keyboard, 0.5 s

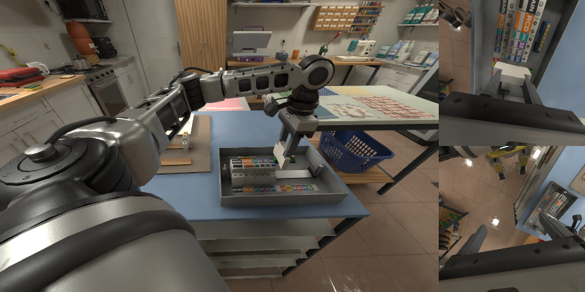R 206 -17 43, 0 100 0, -67 0 74, 110. L 201 284 344, 0 100 0, -4 0 100, 43. Base. Head 48 39. Camera 426, 0 63 78, 100 0 0

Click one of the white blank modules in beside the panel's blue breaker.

L> a3 f67 x9
